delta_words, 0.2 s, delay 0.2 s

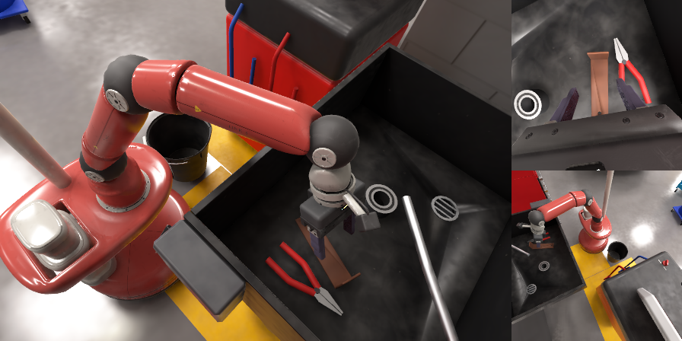R 188 539 173, 26 90 -34, -79 -1 -62, 70. Camera 1331, 6 86 51, 100 -7 0

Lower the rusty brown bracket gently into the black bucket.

R right 21 up 3 near 39 tipnear 4 cw 10 tipright 3
